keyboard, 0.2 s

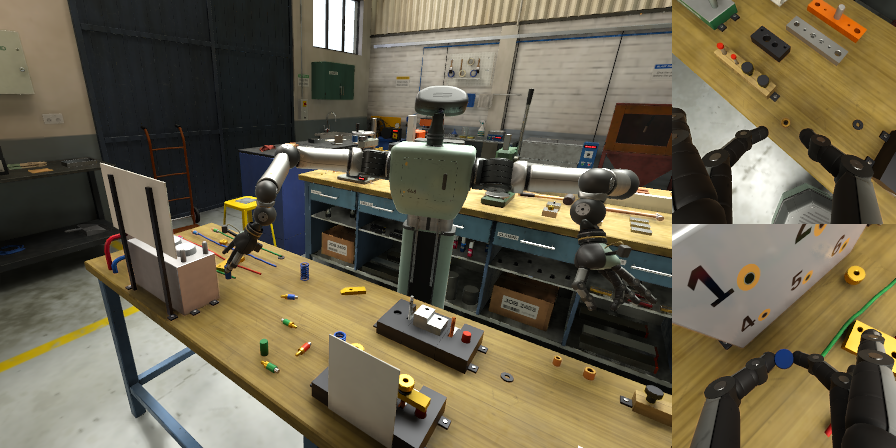R -368 575 1090, -58 81 -9, -21 -4 98, 16, tips 0 -18 144, 23 89 140, 0 16 146, -23 83 144. L 660 464 722, -1 82 -57, -100 0 1, 35, tips 0 27 145, 23 -102 129, 0 -26 146, -23 -102 129. Base. Camera 655, 1 35 94, 100 -2 0

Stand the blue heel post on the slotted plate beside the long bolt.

R> d40 r18 s14 q6 x15
